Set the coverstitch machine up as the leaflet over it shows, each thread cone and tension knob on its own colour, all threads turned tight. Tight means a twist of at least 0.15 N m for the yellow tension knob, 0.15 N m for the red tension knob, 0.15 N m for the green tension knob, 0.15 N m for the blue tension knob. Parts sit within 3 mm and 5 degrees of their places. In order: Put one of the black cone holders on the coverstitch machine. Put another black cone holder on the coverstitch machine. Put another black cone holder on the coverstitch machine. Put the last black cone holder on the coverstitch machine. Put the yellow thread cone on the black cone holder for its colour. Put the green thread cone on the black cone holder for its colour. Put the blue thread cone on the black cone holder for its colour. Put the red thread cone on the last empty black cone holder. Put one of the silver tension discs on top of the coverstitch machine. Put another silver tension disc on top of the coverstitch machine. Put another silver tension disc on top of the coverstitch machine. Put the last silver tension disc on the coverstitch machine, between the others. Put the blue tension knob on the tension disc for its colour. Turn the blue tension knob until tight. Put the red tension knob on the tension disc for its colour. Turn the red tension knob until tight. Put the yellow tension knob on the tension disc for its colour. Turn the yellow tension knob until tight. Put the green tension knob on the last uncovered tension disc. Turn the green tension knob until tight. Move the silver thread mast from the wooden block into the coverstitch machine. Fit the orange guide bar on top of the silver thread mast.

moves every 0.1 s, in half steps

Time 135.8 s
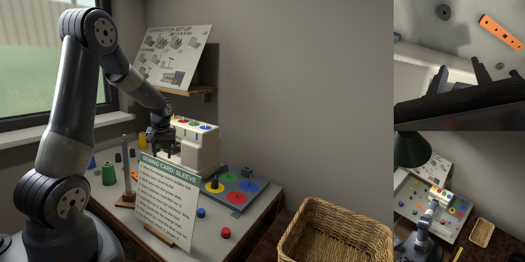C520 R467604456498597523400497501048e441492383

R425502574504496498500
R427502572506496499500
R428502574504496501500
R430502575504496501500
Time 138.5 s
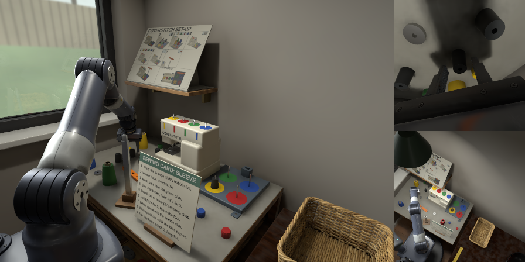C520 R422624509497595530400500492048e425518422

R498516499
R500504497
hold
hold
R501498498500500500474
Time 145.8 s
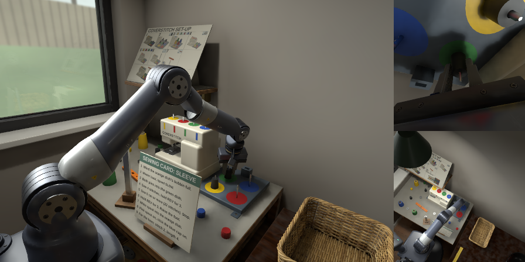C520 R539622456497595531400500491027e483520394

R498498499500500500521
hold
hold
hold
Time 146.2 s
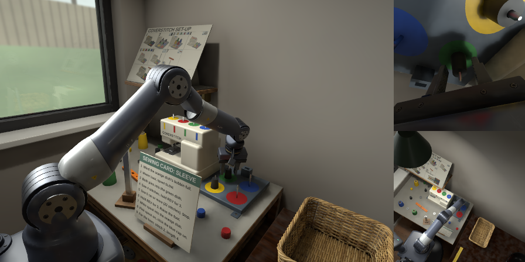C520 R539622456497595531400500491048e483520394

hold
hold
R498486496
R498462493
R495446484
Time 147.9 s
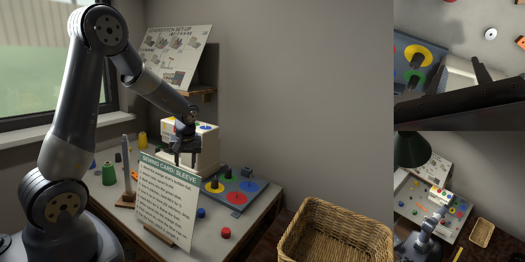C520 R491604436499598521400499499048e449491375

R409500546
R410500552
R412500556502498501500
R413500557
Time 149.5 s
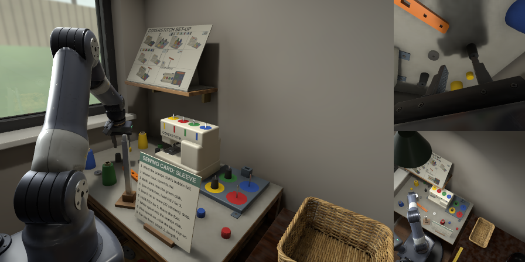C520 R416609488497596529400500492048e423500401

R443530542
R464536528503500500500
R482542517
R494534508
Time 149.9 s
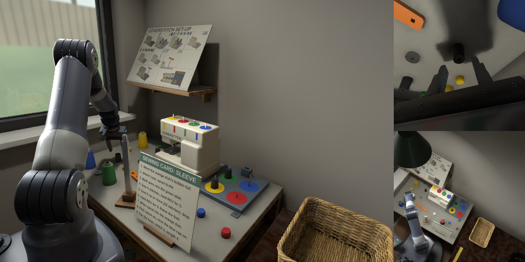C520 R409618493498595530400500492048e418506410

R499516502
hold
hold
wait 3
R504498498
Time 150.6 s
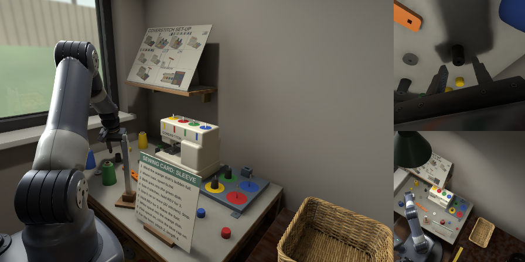C520 R409619493498595530400500492048e418508411

hold
hold
hold
R499524502
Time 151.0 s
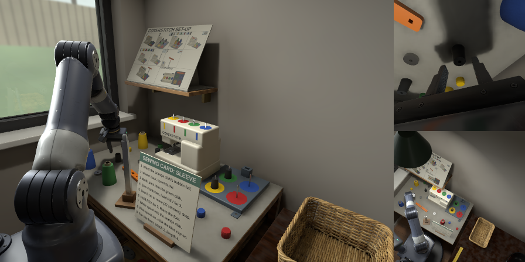C520 R409619494498595531400500492048e418508411

R499546504
R500540503
R500518500
hold
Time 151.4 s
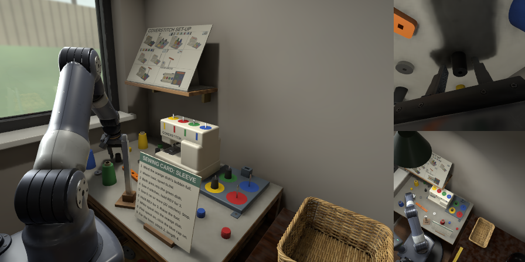C520 R409627494498595530400500492048e418511415

R500500497
hold
hold
R501498498502500501474
hold
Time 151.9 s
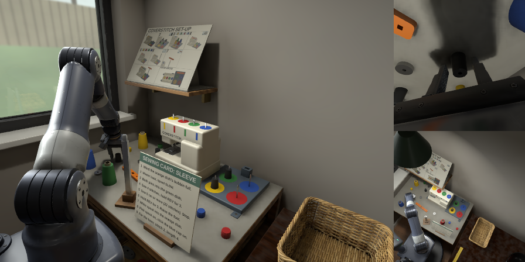C520 R409627494497595531400500492043e418511415

hold
hold
hold
hold
R501494498
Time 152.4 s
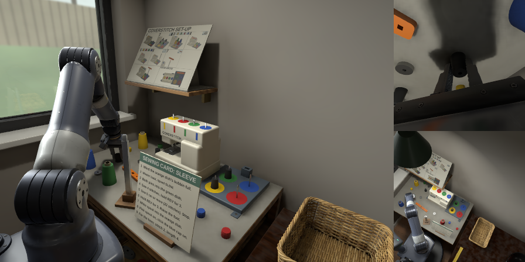C520 R409627494497595531400500492027e418511415

R505474494500500500495
R510454487
R527448475497502500500
R545452464497506500500
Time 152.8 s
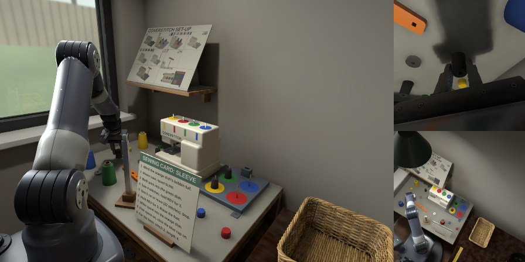C520 R412619492497595530400500492027e420506410

R567458453497510500500
R578466444494512501500
R586472440494512501500
R588478439494512501500
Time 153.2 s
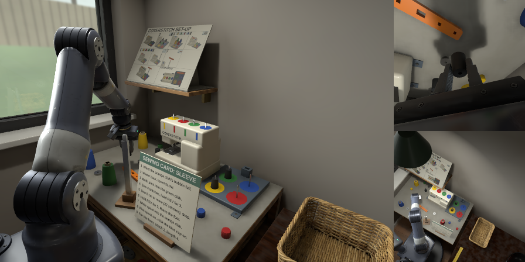C520 R428611481499596528400499500027e427499400

R590480438496514499500
R590482438496514499500
R588484439496512499500
R590484438497514500500
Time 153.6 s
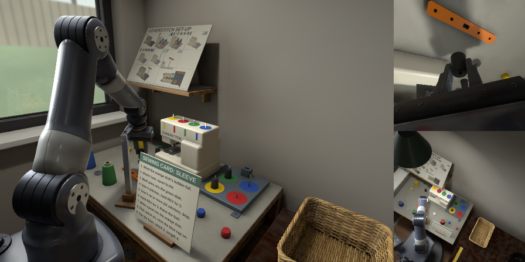C520 R447607467501597525401499510027e434494390

R589484440497514500500
R589486440496514499500
R589486440496514499500
R589486437497514500500
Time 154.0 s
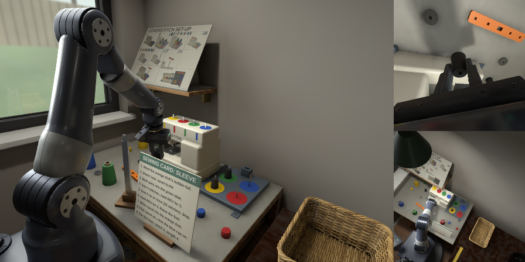C520 R467604455503597522402498521027e439491382

R589484440498514499500
R588486441498514499500
R590486443498514499500
R591486444498514499500
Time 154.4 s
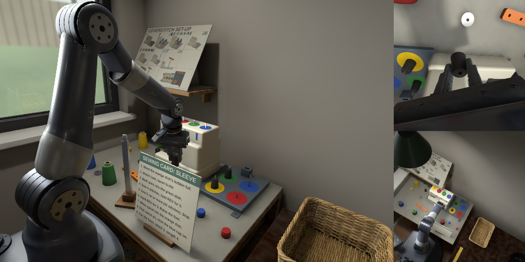C520 R486601442505598521405498531027e444490376

R594486446500514497500
R596486450502514497500
R598486454502514497500
R600488461502512497500
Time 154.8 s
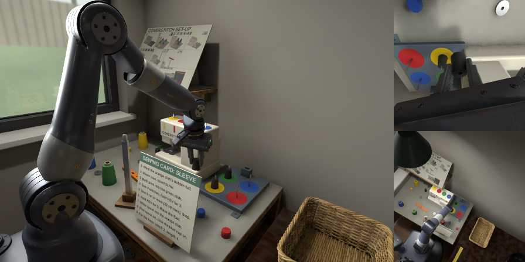C520 R507598431508597522409499541027e450491373

R602490465504512495500
R603494468505514496500
R599498470505514496500
R592504472505510494500
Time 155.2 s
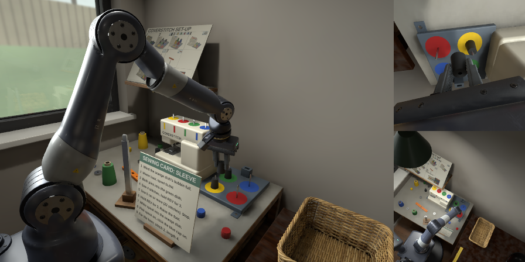C520 R530597424513596524413499549027e461495372

R573514478504508495500
R552526485504506498500
R532534492502504497500
R514536495
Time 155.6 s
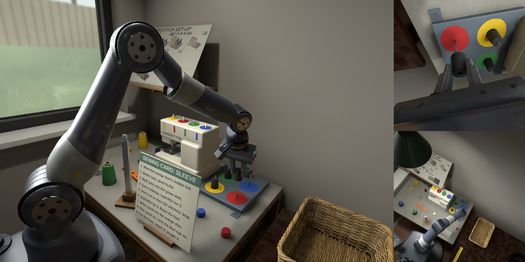C520 R542603420516595526415500553027e470499373

R504522498
hold
R498500499
hold
hold
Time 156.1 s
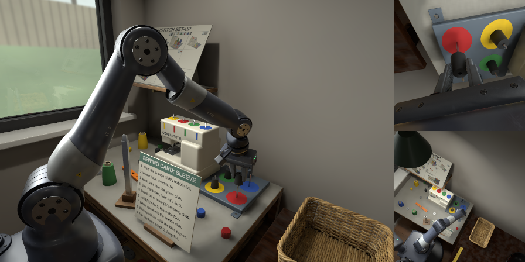C520 R543606420517595526416500554027e471500374

hold
R497498500
R496500502
R497500500
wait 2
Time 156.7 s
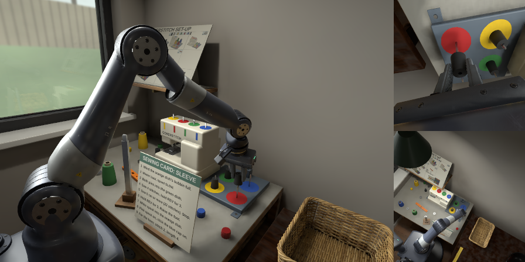C520 R542606421517595526416500554027e471500374

R501502498502500501500
R501506498
R501510498
R500516500
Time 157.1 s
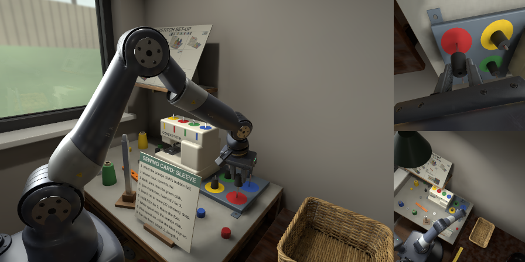C520 R543608421516595526416499554027e472501374

R498524499
R498532499501500498500
R498538499
R500540500
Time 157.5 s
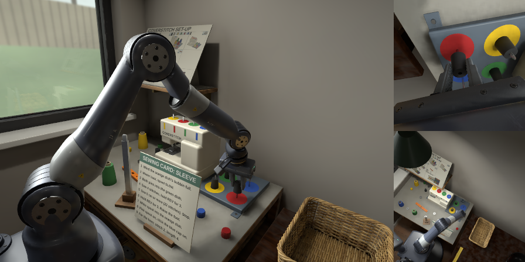C520 R543615420516595527416500554027e475503376

R500536500
R498530499
R498518499
R498510499
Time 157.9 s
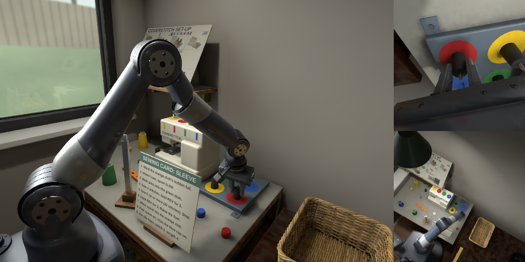C520 R543621420516595527416500554027e478506377

hold
hold
R500500500500500500521
hold
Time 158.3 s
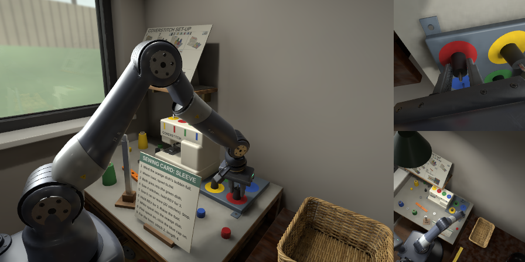C520 R543622421516595527416500554034e478506377

hold
R498498499
hold
hold
R498494499
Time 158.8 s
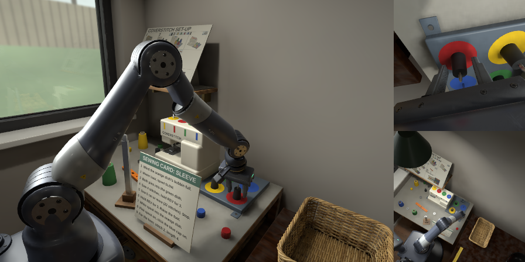C520 R543622421516595527416500554048e478506377

R497472498
R491448495
R478436496498500499500
R460438500496500499500
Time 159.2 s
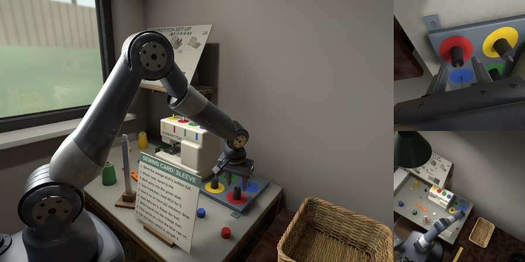C520 R541612420517595526416500554048e472501375

R438450508494500501500
R419462516494500501500
R408476525493500502500
R403484531493498502500
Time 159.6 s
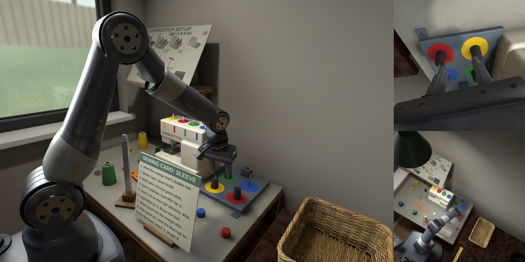C520 R524604424516596522416502554048e459494373

R402490538494498501500
R403494544496500502500
R407498549498502503500
R409500556499502502500
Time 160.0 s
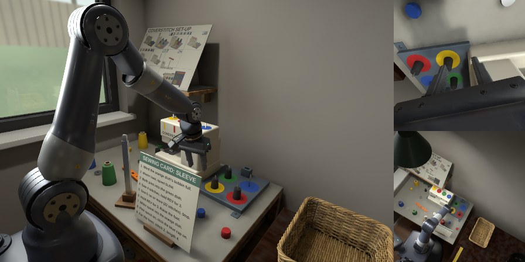C520 R503602433516597518416504553048e449491375

R412500561499502502500
R416500564500502500500
R417500565
R418500568503502500500
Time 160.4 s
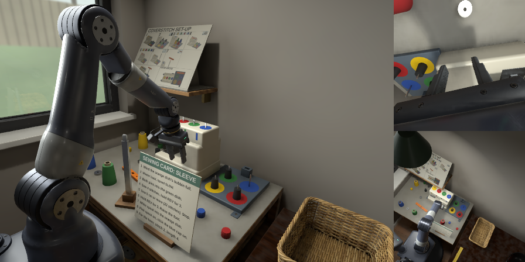C520 R484602447517597517416505555048e442491380

R421502570503504500500
R422502571503504500500
R423502574503502500500
R427502575504502498500
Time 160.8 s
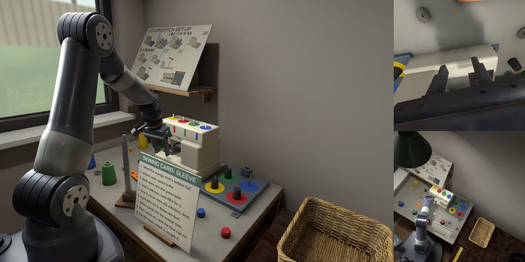C520 R467603463518597518418505557048e437494388

R430502578504502498500
R432502579506500499500
R435504584506500499500
R446504587504500498500
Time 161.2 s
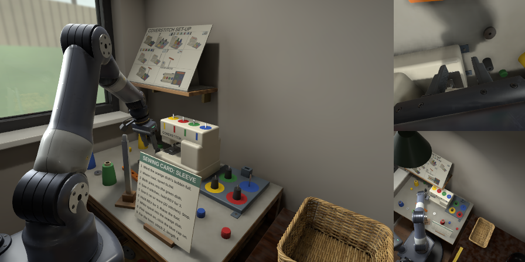C520 R451604481520596520418505558048e432499399

R466506587504500498500
R488508581506498499500
R511514581506494502500
R525520580505494504500
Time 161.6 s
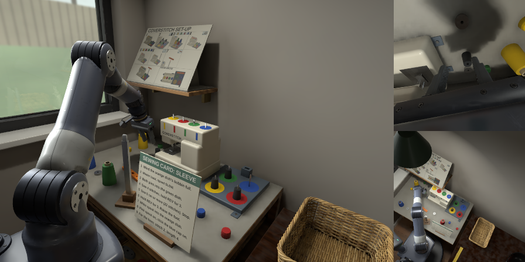C520 R447606498521595523418504557048e430509412

R533530566504496505500
R531536549505496504500
R522542527503496502500
R511540511
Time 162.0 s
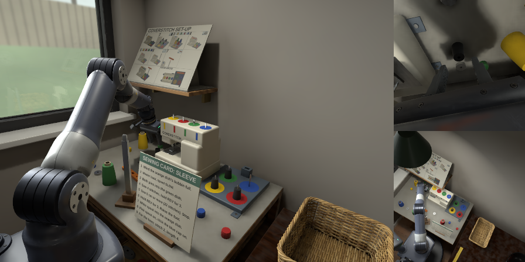C520 R453615512517595526416500554048e434519422

R505524504
hold
R501498498
hold
hold
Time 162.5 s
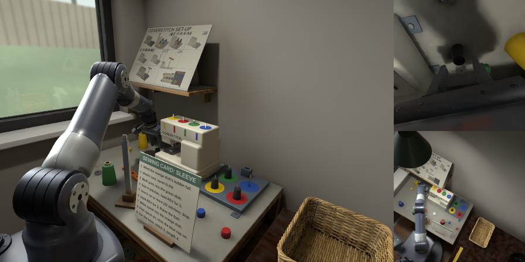C520 R454618512516595526416500554048e435521423

hold
hold
R501496496
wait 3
R500512500
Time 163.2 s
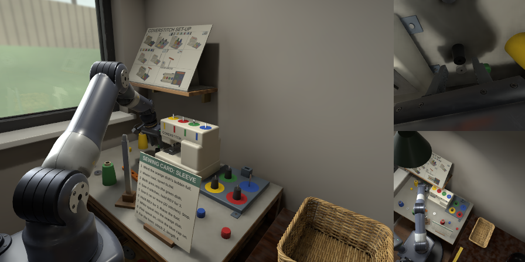C520 R454618512516595526416500554048e435521423

R502528501
R502534501
R502530501
R502522501
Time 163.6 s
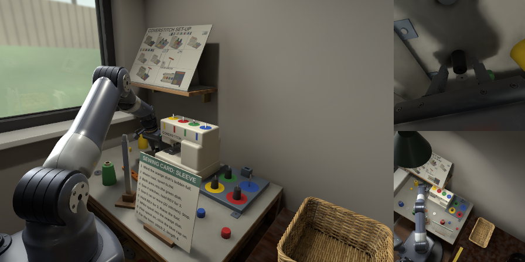C520 R454625513516595526416500554048e436524425

R500512500
R500504500
hold
hold
hold
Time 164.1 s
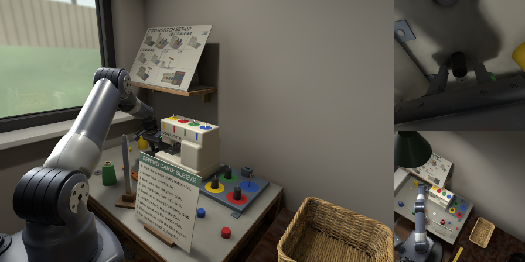C520 R454627513516595526416500554048e436525426

R500498497500500500474
hold
hold
hold
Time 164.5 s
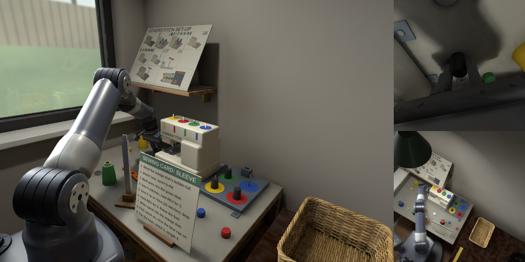C520 R454627513517595526416500554028e436525426

hold
hold
R500482497
R498456493
R494430485501500498500
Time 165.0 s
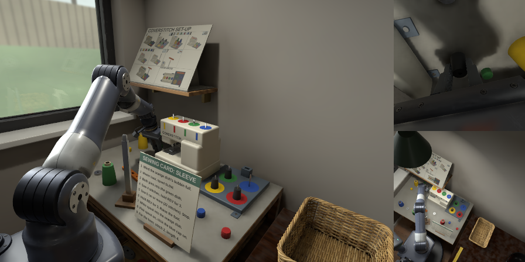C520 R454623513517595526416500554027e435523425

R488410476502502497500
R486400472505502496500
R487398467505502496500
R491402465505502496500
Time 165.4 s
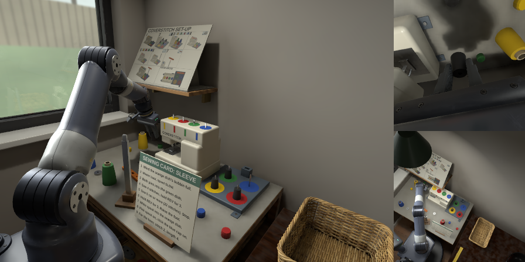C520 R451600507520594529416500555027e432510414

R495400464505502496500
R500400460505502496500
R506404456505500496500
R514406453505500496500
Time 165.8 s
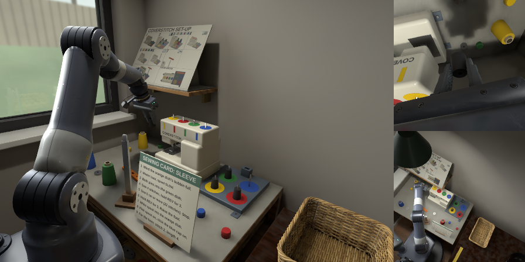C520 R451581500522592533417500555027e431499400

R525408448505500496500
R537418445
R551428443501500498500
R565444439498500499500
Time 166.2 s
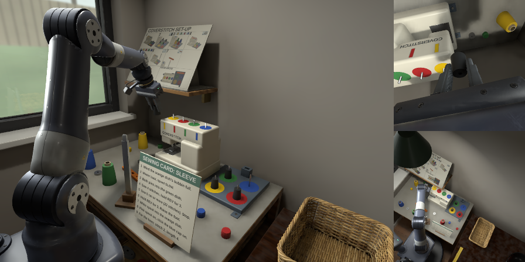C520 R461561487524590535417500555027e431492385

R573460438
R580472438496502499500
R586482437496502499500
R586490437494502501500
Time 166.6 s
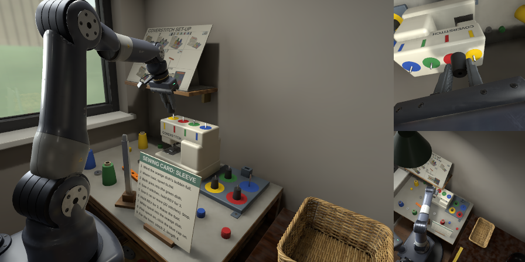C520 R479556473524591533417502556027e434489376

R588494439494502501500
R588498441494500501500
R591504441494500501500
R590508443496502499500
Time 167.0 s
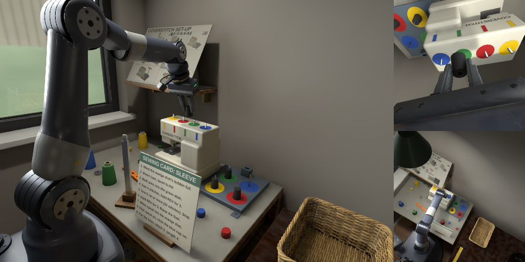C520 R498556461523593529417503556027e439488373

R589512447496502499500
R589518450
R591526454496500502500
R590536458
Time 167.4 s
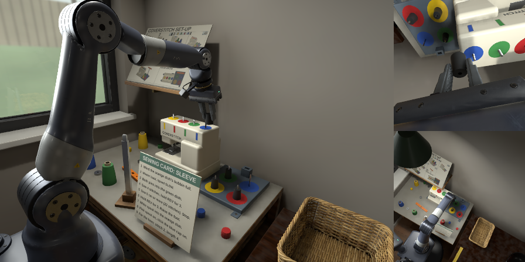C520 R518561451522594527417503556027e446490373

R587546466498500503500
R585552472
R582560475499498502500
R577564479499498502500
